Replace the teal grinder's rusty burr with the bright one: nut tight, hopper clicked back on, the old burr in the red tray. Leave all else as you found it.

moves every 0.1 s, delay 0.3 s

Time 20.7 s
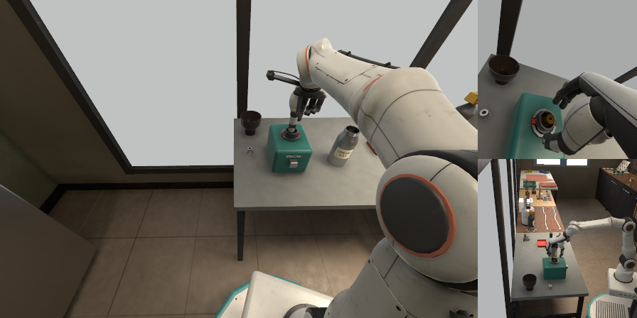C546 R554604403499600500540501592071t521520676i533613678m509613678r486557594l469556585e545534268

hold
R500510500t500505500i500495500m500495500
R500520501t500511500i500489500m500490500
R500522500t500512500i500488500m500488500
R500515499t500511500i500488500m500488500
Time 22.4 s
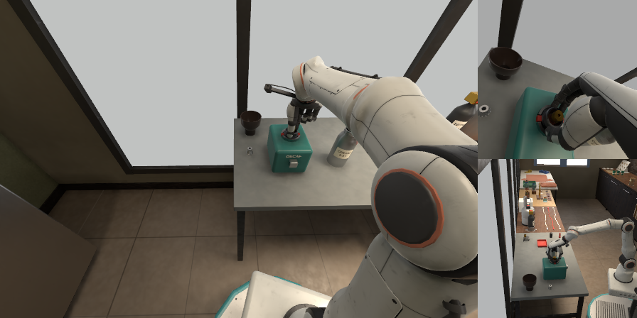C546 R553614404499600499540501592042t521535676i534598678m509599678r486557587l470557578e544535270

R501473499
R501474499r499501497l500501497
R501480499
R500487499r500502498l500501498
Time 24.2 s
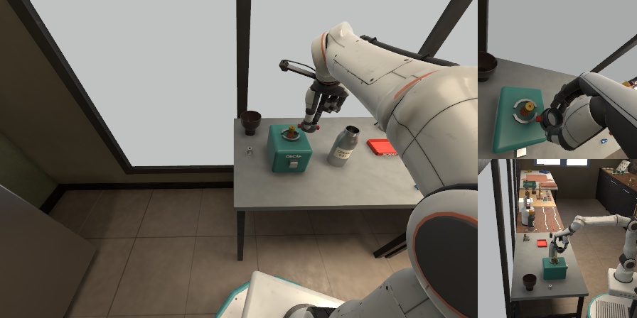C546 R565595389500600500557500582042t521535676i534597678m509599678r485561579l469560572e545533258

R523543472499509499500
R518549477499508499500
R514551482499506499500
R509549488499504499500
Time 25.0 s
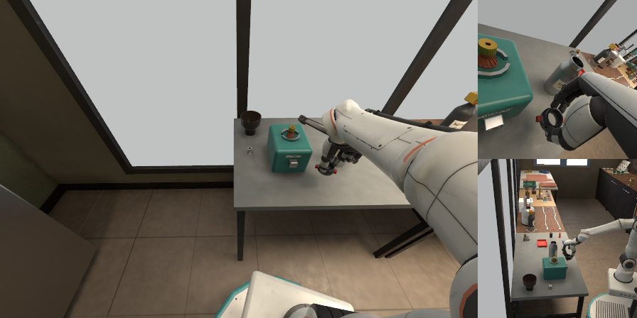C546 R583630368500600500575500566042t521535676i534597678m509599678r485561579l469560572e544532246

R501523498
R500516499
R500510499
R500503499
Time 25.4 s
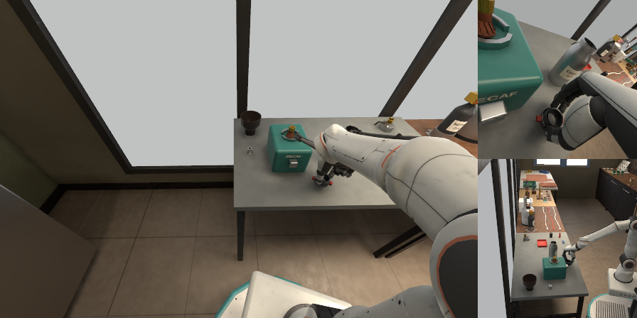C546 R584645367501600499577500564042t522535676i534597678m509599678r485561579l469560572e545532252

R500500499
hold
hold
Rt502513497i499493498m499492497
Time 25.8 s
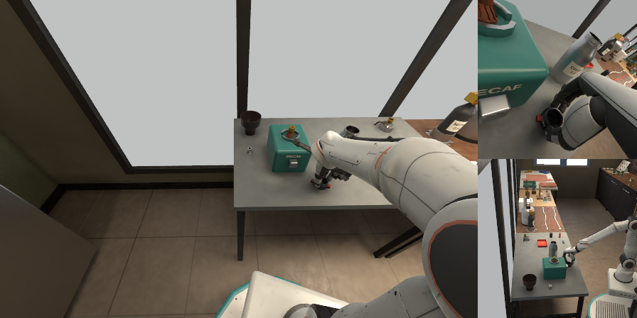C546 R584649367501600500577499564042t522534676i534597678m509598678r485561579l469560572e546532255

R500499500t499500500i500499500m500499500
Rt500499500i500501500m500501500
R500498500t500499500i500502500m500502500
R501492499t501499500i500502500m500503500
R500483500t500498500i500503500m500503500
R498471502500501500500t500493500i500508500m500507500r500498505l501498505
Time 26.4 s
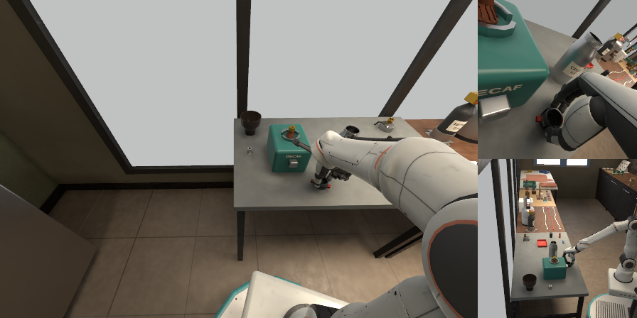C546 R584649367501600499577499564045t521532676i534599678m509599678r485561579l469560572e546532255

R495462506t500494500l500498504
R490456512500502500500t500496500i499504500r500497510l501497508
R484455518500504500500r500499506l500499505
R480457523500504500500r500500505l500500504
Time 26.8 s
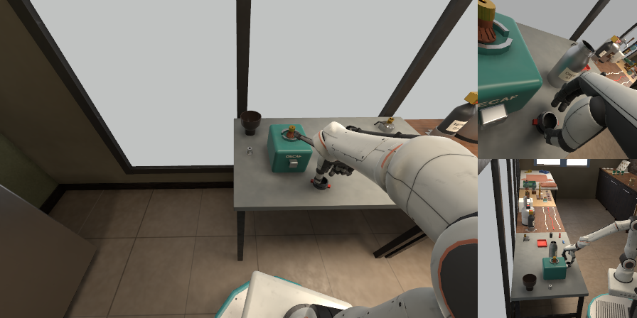C546 R583640368501600500578499563055t522528676i534605678m509605678r485560582l469558574e545532252

R477460527500504501500r500500503l501500502
R476463529500504501500r500500503l501500502
R474465531500505500500r500500503l501500502
R472467532500505500500r500499502l501500502
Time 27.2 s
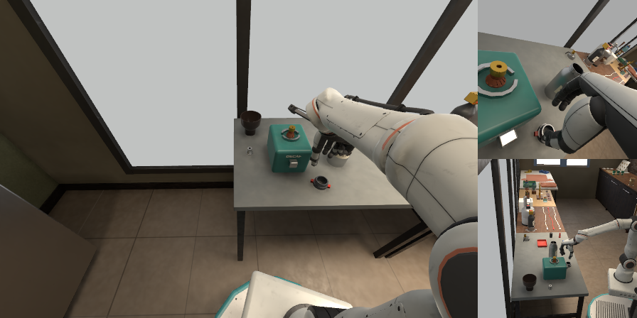C546 R576621376502600500581498559060t522526676i533607678m509607678r486558589l469557581e545532251

R472470532500505500500r500499502
R473473532500505500500l501499501
R475478530500504500500l500499501
R479487525501504501500
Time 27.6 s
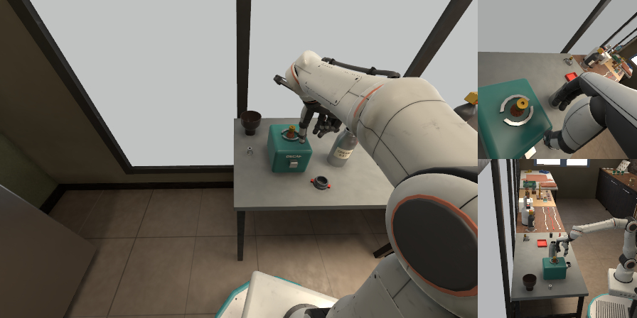C546 R565606389502600500585498553060t522526676i533607678m509607678r486558593l470556583e544533263

R483495520501504501500
R491503511
R497507504
R501505499501500500500
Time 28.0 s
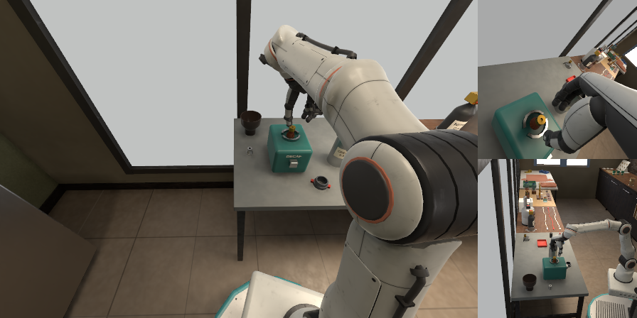C546 R555598401501600500589499546060t522526676i533607678m509607678r486557594l469555584e540538277

hold
hold
R501499499
R501501499t500503500i500497500m500496500
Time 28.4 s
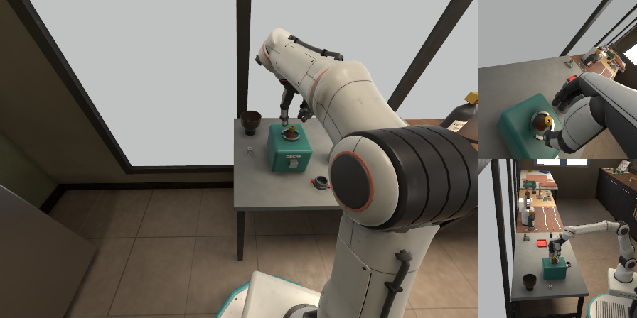C546 R553601403502600501589498545060t522526676i533607678m509607678r486557594l469555584e539539281

R501509499t500508500i500491500m500491500
R501518498t500512500i500488500m500487500
R500519499t500511500i500487500m500487500
R500513499t499510500i500487500m500487500
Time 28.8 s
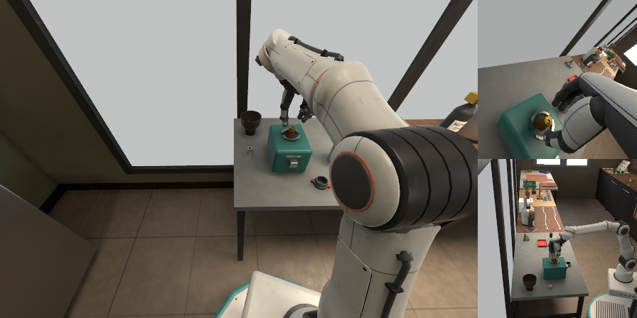C546 R553601404502600501589498545057t522527676i533605678m509605678r486557594l469555584e539539281

R501506498t499509500i500487500m500487500
R501501498t500509500i500488499m500489499
Rt500510500i500494499
Rt500501500i500498499m500498499l501500500
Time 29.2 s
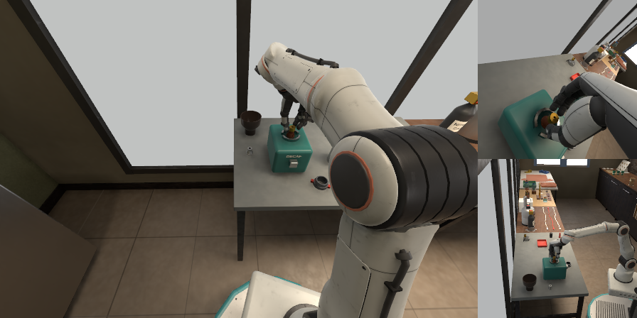C546 R553609404501600501589498545027t521541676i534589678m509589679r486557594l469555584e539539281

Rt501513495i498491497m499492496r500500498l501500498
Rt503529488i497483494m499484492r500500496l501501496
Rt505540482i496478491m498478489r500500496
Rr500500496l501501496
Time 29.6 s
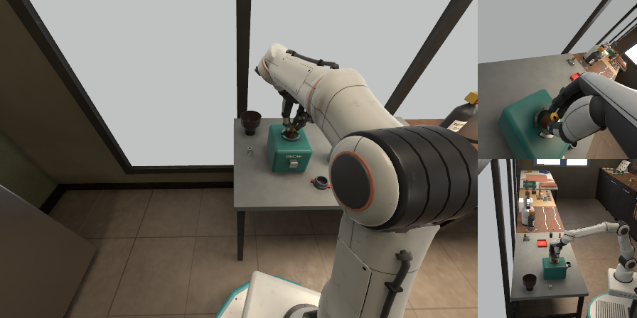C546 R553609404501600501589498545016t521546677i534584678m509583679r486557594l470555584e539539281

Rt505540483i495477491m499479489r500500496l501501497
R501498499500498500500m500481490r500501496l501501497
R501498499500489501500r500501496l500501497
R500498499500479501500t504538484i494479492m499481491r500501496l500501497
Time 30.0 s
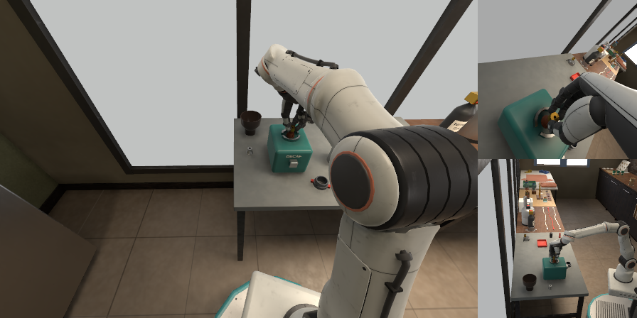C546 R553609403502600501589498545010t522549675i535581678m507579677r486557589l470557580e539539281

R500498498501471501500t504535485i494481492m500483491r500501496l500501497
R500498498501467501500t504533487i494482493m499484493r500501496l500501497
R500499498501466501500t504531488i494483493m498484492l500501497
R500499498501467501500t504530489i495483493m499485493r499502498
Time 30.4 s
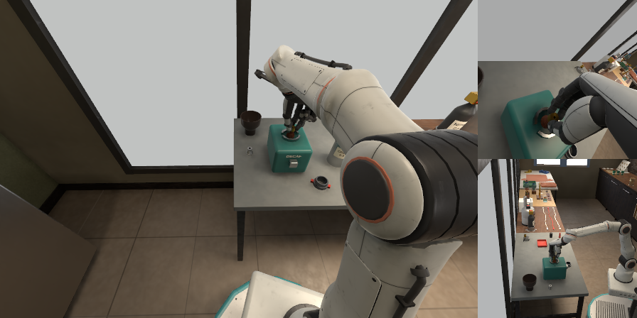C546 R553609403502600500577499563011t521548676i536580678m509580678r486558584l470558576e541538277

R500499497501470502500t503529489m500486493r499502498
R500499498501472502500t503528489
R500499498500473502500
R500499498500474502500t503529489r500501499
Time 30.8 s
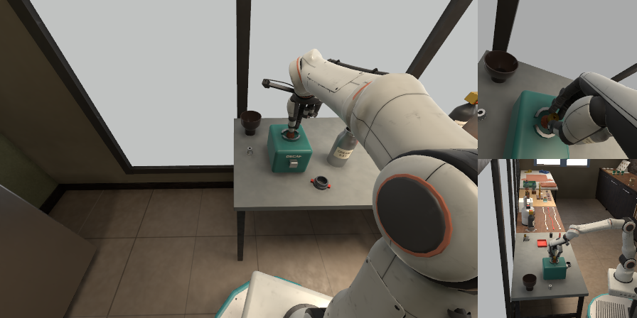C546 R553609404502600501537498593012t522548676i534582678m509580678r486559580l469559572e544535268

R500499498500474502500t503531488i496481492m499485492
R500499497500474502500
R500498498500474502500
R500498498500473502500t503532487i495481492m500484492
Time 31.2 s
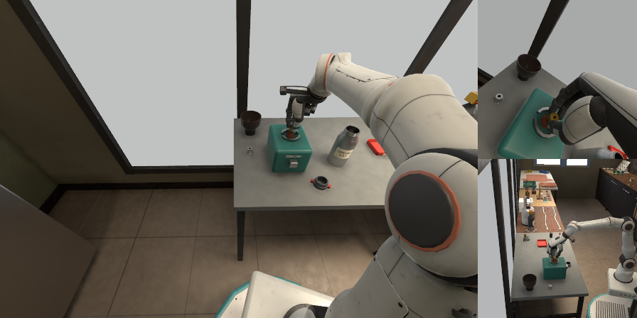C546 R554609404501600501498499600012t522548676i534582678m509580678r486560579l469559572e546534267

R500498498500470502500
R500497498500468502500
R500497498500467502500
R500497498499467502500
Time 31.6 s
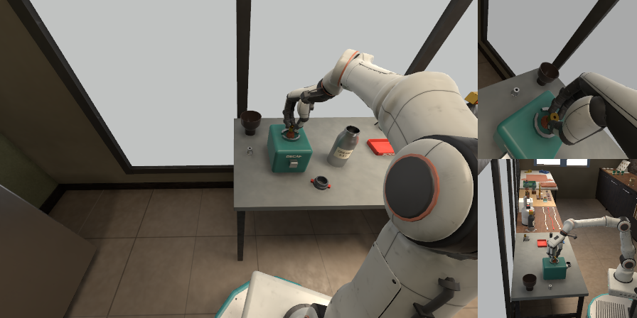C546 R554609404500600502458498591011t522548676i535582678m509580678r486561579l469559572e550536273

R500497498499470501500
R500497498499477501500
R500497497499488501500
R500497497499497501500
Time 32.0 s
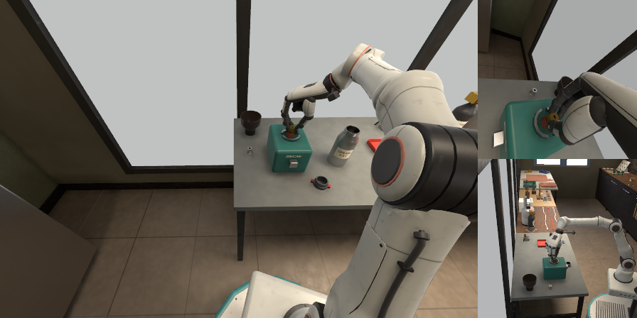C546 R554609404499600502421498561012t522548676i535582678m509580678r486561579l469559572e555542285

hold
hold
R499497498498501500500t502520494i497488496m499490496
R499498498498500499500t500503499i499498499m500498499
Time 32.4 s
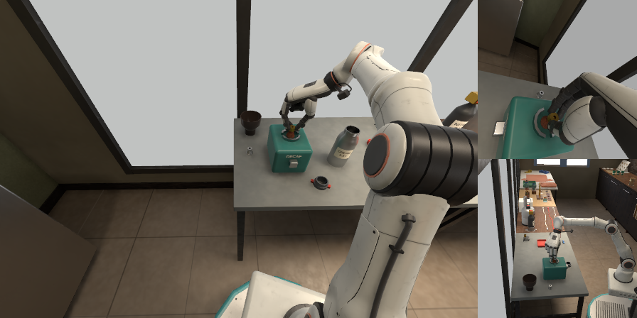C546 R554609404499600502412498547012t521548676i535582678m509580678r486561579l469559572e558546292

R498499499t500499500i500501500m500501500
R497500500t500499500i500502500m500502500
R494503501499501500500t500499500i500502500m500502500
R492505504t501500499i500503500m500503500
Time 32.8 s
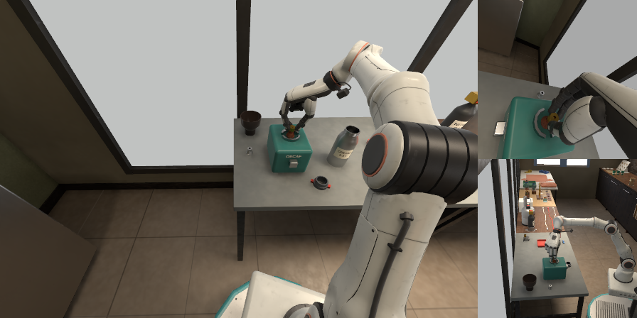C546 R553609404499600501412499547014t521547676i535582678m509581678r486561579l469559572e557546293

R494505511500506500500t501496499i500509500m500510500r500499502l501498503
R496504518500511500500t501494499i499512500m500513500r500499505l500498505
R493503519500514500500t500496499r500496507l501496506
R490502516500514499500t500500499r500498508l501498507
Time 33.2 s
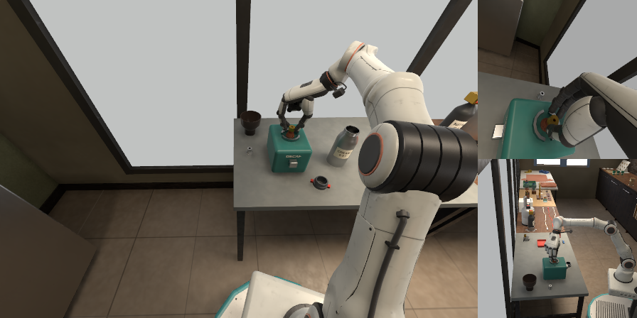C546 R551610405500600500412500548025t521538677i535585678m509584678r486561579l469559572e557547294

R487499508501514499500t501504499r500500506l501500505
R485499501501514500500t502507500r500501505l501500505
R485499494501514501500t506509500r500500503
R488499488501514501500t512511500r500500503l500500502
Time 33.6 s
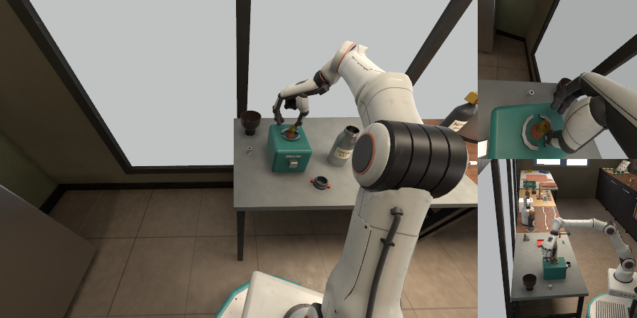C546 R549611413500600499423501564048t518527676i534596678m509596678r486557588l470555580e556548296

R493500484500515500500t519513500r500499502l500500501
R498500482500516501500t523513501l500500501
R503499485500516501500t527513501r500499501
R507499490500517501500t530515501
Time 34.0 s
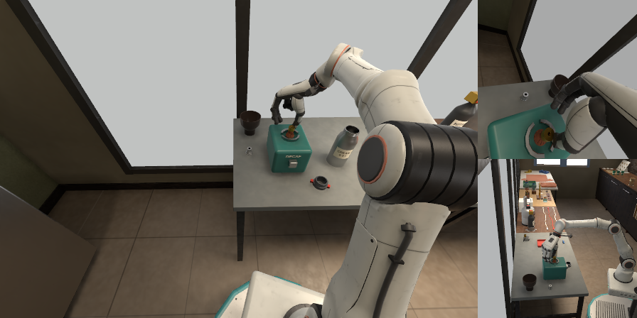C546 R547611411501600500436500576046t502529674i534596678m509596678r486558592l470555584e552543288

R511500501500516500500t525519498
R516501508500515499500t512513497
R515501514500515499500
R510499517500515499500t496508498
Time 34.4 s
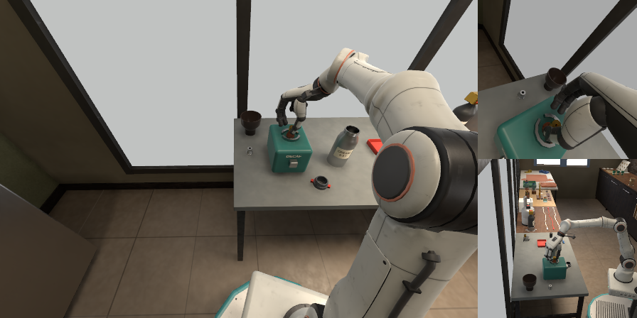C546 R550610407499600500453499588039t529536677i534596678m509596678r486557594l470555584e551539280

R504499519501514499500t490509499
R499499518502513498500t486513499
R496500513502513498500t479518498
R494500507501513498500t480519498
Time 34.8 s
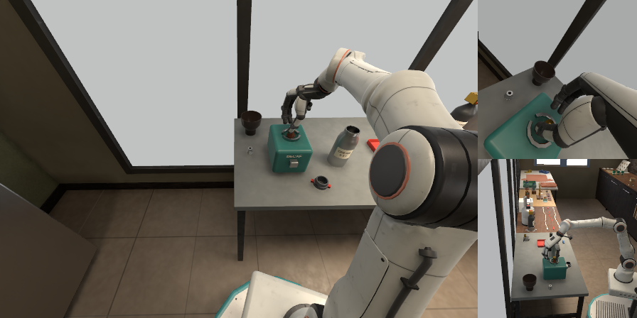C546 R554611412498600498473501596045t547529676i534596678m509596678r486557594l470555584e551539281

R495500498501513499500t480512498
R494500489501513499500t486501499
R499499483501513499500t493493502
R505499482500513499500t495487503
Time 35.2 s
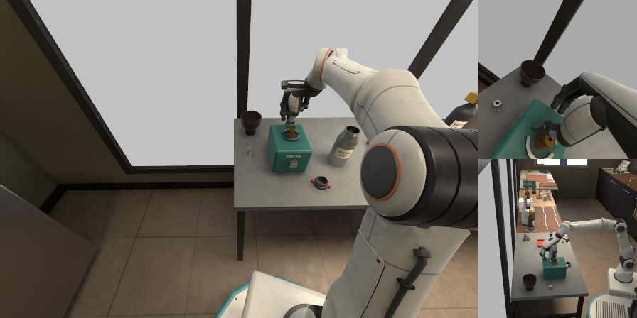C546 R551611415499600499492501600030t528545675i534596678m509596678r486557594l470555584e548539281

R513501484499513500500t496479505
R518502486499513500500t493472506
R524503491499513499500t488468506
R525503496499513499500t481463506
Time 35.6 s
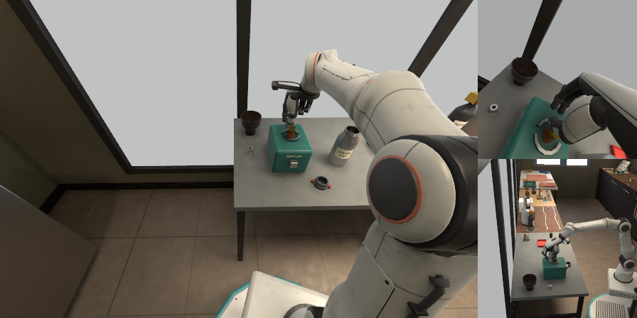C546 R551610410499600501512499599018t527557672i534596678m509596678r486557594l470555584e546536274

R523504502499512498500t479460506
R520505506499512498500t470459504
R512506506499512498500t466461502
R505507505499511498500t463467500
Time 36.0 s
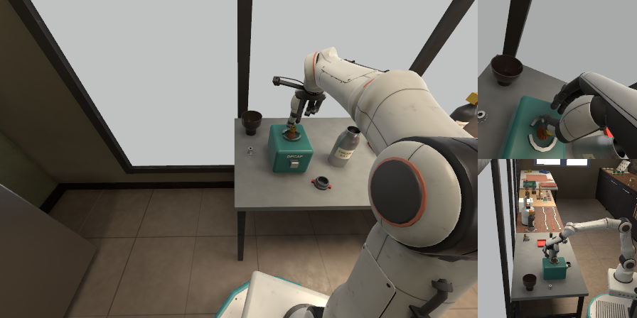C546 R557609410498600501533500594025t542550673i534596678m509596678r486557594l470555584e547536273

R498507501499510498500t461474498
R494507495499510498500
R492506488499510498500t464482496
R493506481499510498500t468482496
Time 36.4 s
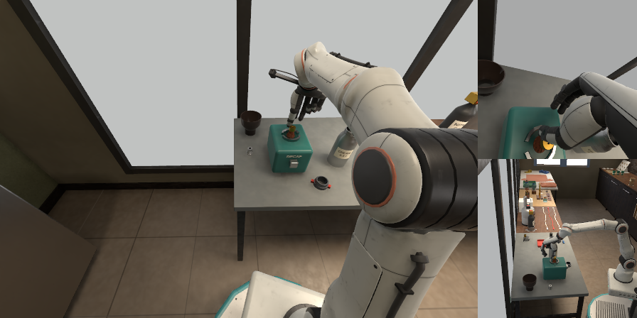C546 R559609415498600501552500585047t533528677i534596678m509596678r486557594l470555584e546538280

R498504476499510498500t470482496
R506501477500510498500t478496496
R510499483500511500500t516517503
R514501487499512500500t525522504
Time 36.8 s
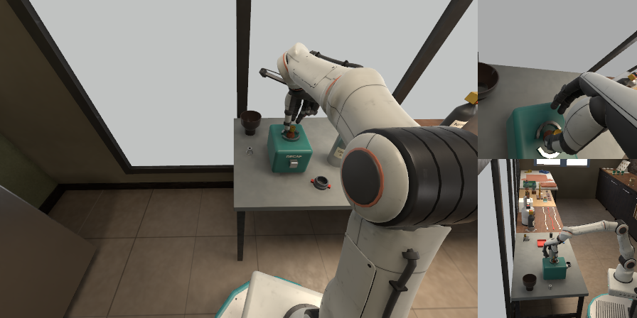C546 R555610411499600500568501574061t503514676i534596678m509596678r486557594l470555584e543539281

R517500492499512500500t524520502
R518499498500513499500
R515499505500513499500t506506499
R510499510499513500500t505505500
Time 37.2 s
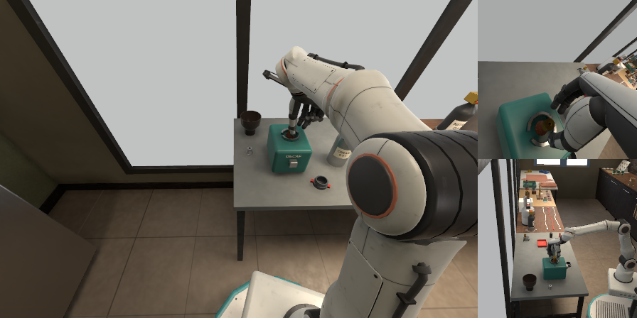C546 R560610405499600500580500560045t514530677i534596678m509596678r486557594l470555584e542538278

R504499513499513500500t506506500
R497500513500514499500t508504500
R489501508500514499500t508500500
R484501502500513499500
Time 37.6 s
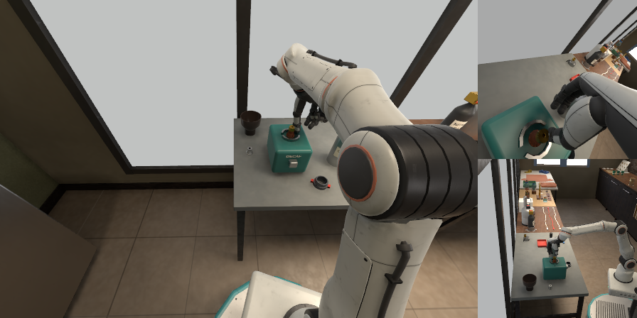C546 R565610407499600500590501544038t517537676i534596678m509596678r486557594l470555584e543540284

R484500494500513500500t503495501
R487499487500513500500t499495501
R492499482499513500500t497494501
R498500479499513500500t494494501
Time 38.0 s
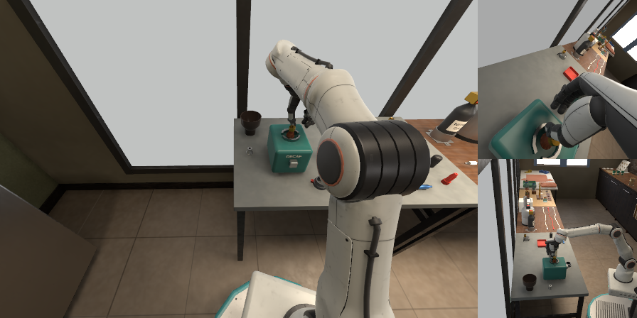C546 R561610410500600500597500525033t526542676i534596678m509596678r486557594l470555584e540545293

R505500477499513500500t489494501
R509500476499512500500
R502500484499512500500t487507499
R491499495499513500500t493509499
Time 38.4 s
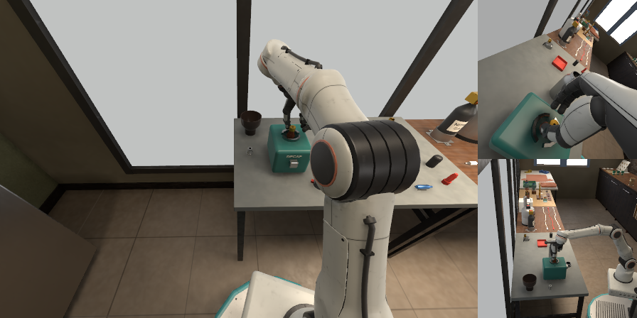C546 R558610403500600501600500505044t532531677i534596678m509596678r486557594l470555584e538546293

R486500506499513499500t498506499
R490499512499512499500t503502500
R494497513499507499500
R496495510499502499500t503500500
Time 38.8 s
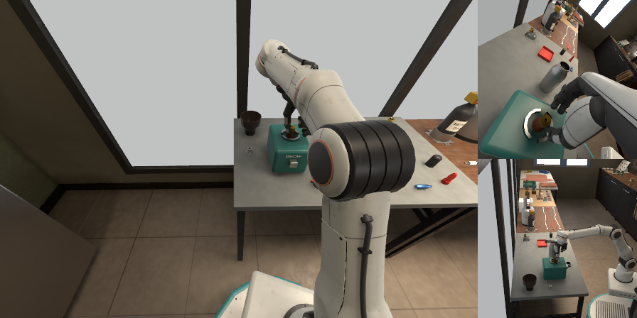C546 R556610399500600501599501485039t517535677i534596678m509596678r486557594l470555584e538546294

R498495505
hold
hold
hold
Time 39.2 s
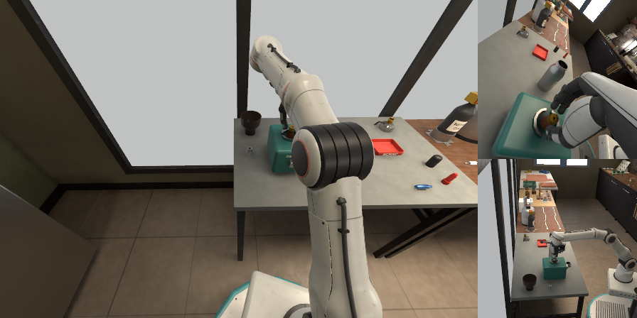C546 R554609403502600500597498476038t521537677i534596678m509596678r486557594l470555584e535554304

R506502498500500501500
R511505496500500502500
R513505489
R511502484
R514500484
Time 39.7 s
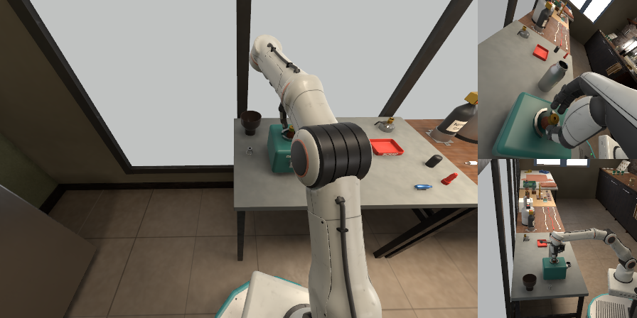C546 R554609404501600500597499477038t521537677i534596678m509596678r486557594l470555584e535554305

R517499490t499508499
R519499497t501510499
R518498504t505511499
R514499511t508511499
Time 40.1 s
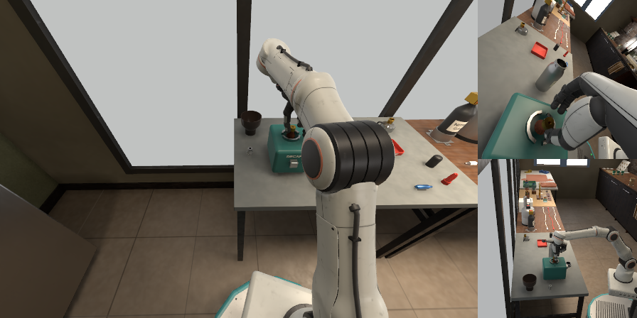C546 R559611399499600500597501477046t520529678i534596678m509596678r486557594l470555584e538550299

R508499516t511507499
R499500516t510500500
R492501513t506497501
R486500508t499495501
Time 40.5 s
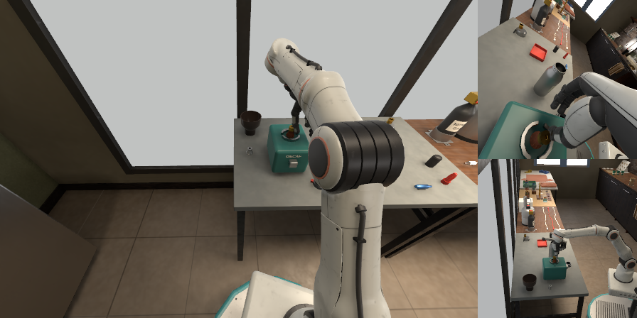C546 R565610400499600500597501477033t516542676i534596678m509596678r486557594l470555584e540550300

R484499501501500500500t497493501
R485498493t496494501
R489499487t494494501
R495499483t490494501
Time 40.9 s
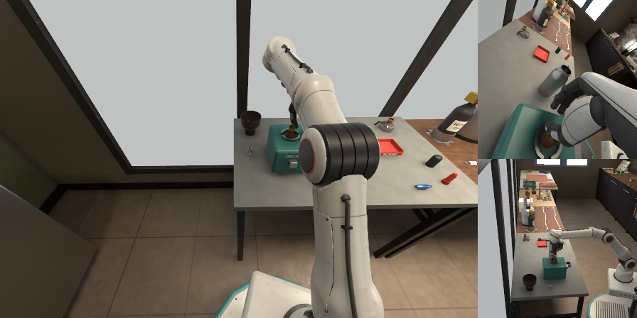C546 R562611406500600499597500477033t526542676i534596678m509596678r486557594l470555584e538556306

R500499480t486496500
R509499482t485503499
R516499488t491508498
R519499497t496509498
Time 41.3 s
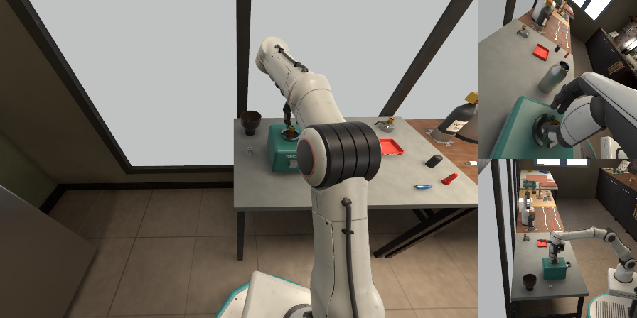C546 R558611402500600501597500476043t530532678i534596678m509596678r486557594l470555584e537552302

R518499504t501508499
R513499510t504506499
R507499514t508505500
R499500515t510501501
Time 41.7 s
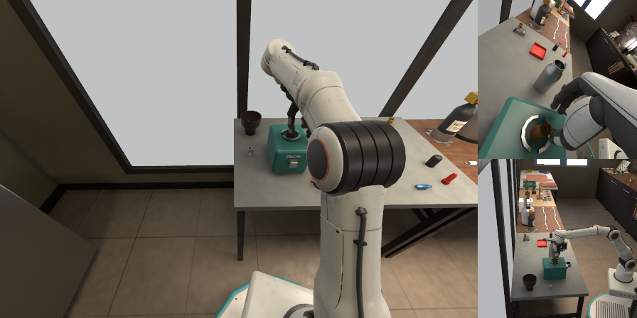C546 R562611398499600500597501477041t513534676i534596678m509596678r486557594l470555584e539549298

R492501514t510496502
R486501508t508493502
R482500501t505491502
R482499493t501490502
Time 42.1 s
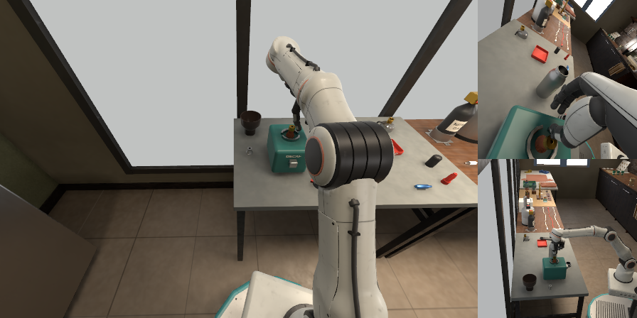C546 R565610403499600500597501477030t516545675i534596678m509596678r486557594l470555584e540553303

R486499488t498490502
R494499483t494491501
R500500480t490494500
R508499483t488502499
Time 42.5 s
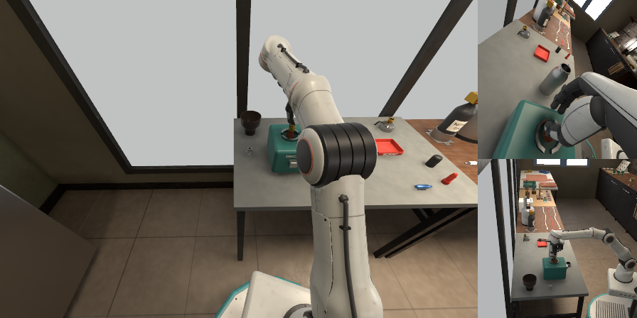C546 R559610405500600500597500477034t529541676i534596678m509596678r486557594l470555584e537555305

R515499488t490508499
R518499496t494511498
R518499503t499513498
R516499510t504512499
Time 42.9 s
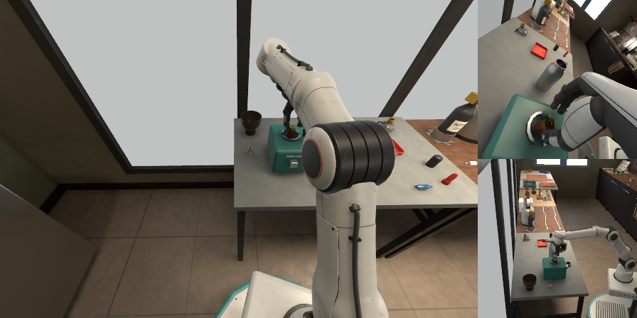C546 R558610400500600500597501477049t525525678i534596678m509596678r486557594l470555584e538549299

R513499516t509511500
R506500521t512505500
R497501522t510500501
R486500516t503496501
